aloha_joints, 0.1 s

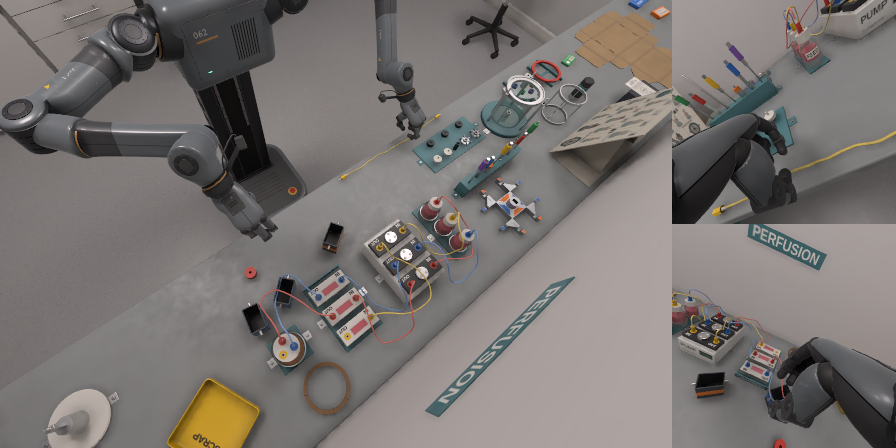R joints 59 79 -53 121 66 -60 67, 602 -175 1077, 1 25 -97, 100 0 1, 33, tips 17 22 124, 26 71 125, 6 71 125, -13 40 67. L joints 7 102 -57 112 14 -21 96, 459 474 824, -1 0 -100, -97 -22 1, 9, tips 18 -28 107, 26 -64 109, 6 -44 75, -13 -40 67. Torso joints 665. Base. Camera 931 -242 1780, -30 27 -92, 57 82 6
[0.129, 1.789, -0.995, 1.962, 0.241, -0.363, 1.667, 0.10, 0.018, -0.028, 0.107, 0.026, -0.064, 0.109, 0.006, -0.044, 0.075, -0.013, -0.040, 0.067, 1.030, 1.372, -0.926, 2.113, 1.148, -1.053, 1.174, 0.34, 0.017, 0.022, 0.124, 0.026, 0.071, 0.125, 0.006, 0.071, 0.125, -0.013, 0.040, 0.067, 0.665, 0.000, 0.000, 0.000]

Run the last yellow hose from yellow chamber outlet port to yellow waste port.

[0.129, 1.790, -0.995, 1.963, 0.241, -0.363, 1.667, 0.10, 0.018, -0.028, 0.107, 0.025, -0.064, 0.109, 0.006, -0.044, 0.075, -0.013, -0.040, 0.066, 1.031, 1.372, -0.926, 2.113, 1.148, -1.053, 1.174, 0.34, 0.017, 0.022, 0.124, 0.026, 0.072, 0.125, 0.006, 0.072, 0.125, -0.013, 0.040, 0.067, 0.665, 0.000, 0.000, 0.000]
